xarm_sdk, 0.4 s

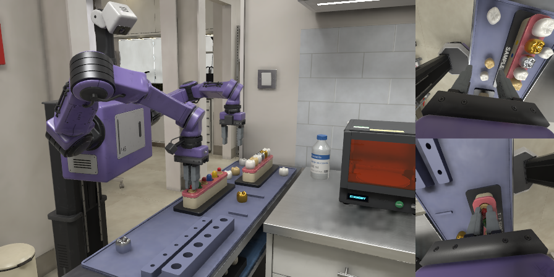R 386 -104 88, 0 0 -100, -98 18 0, 13. L 427 289 138, 0 0 -100, 98 -18 0, 55. Base. Camera 716 -1052 445, -28 94 -21, 96 28 -1
right.set_servo_cartesian([386.1, -104.0, 87.7, -179.8, 0.2, -100.6])
right.set_gripper_position(114)
left.set_servo_cartesian([427.4, 289.5, 138.3, 180.0, 0.1, 79.7])
left.set_gripper_position(497)
base.move(0.0, 0.0, 0.0)

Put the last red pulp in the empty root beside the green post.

right.set_servo_cartesian([386.1, -103.9, 87.6, -179.8, 0.1, -100.6])
right.set_gripper_position(213)
left.set_servo_cartesian([427.6, 289.5, 138.2, 180.0, 0.1, 79.6])
